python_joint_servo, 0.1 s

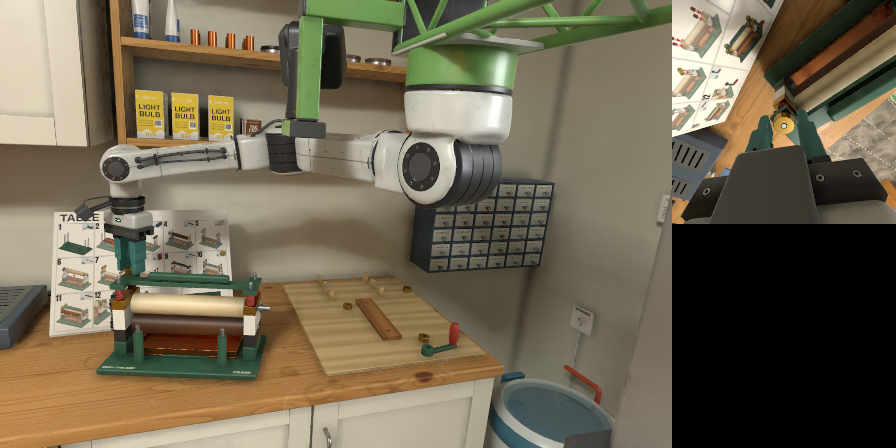R joints -23 90 -99 71 93 -81 133, 741 507 1093, 0 0 -100, -64 -77 0, 34. Torso joints 572. Base. Camera -210 300 1423, 94 -25 -23, -24 -97 6
arm.servo_j([-0.394, 1.566, -1.731, 1.237, 1.622, -1.421, 2.324])
arm.gripper.move(0.034)
torso.move(0.572)
base.move(0.000, 0.000, 0.000)

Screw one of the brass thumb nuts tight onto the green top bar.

arm.servo_j([-0.396, 1.563, -1.728, 1.236, 1.618, -1.423, 2.264])
arm.gripper.move(0.031)
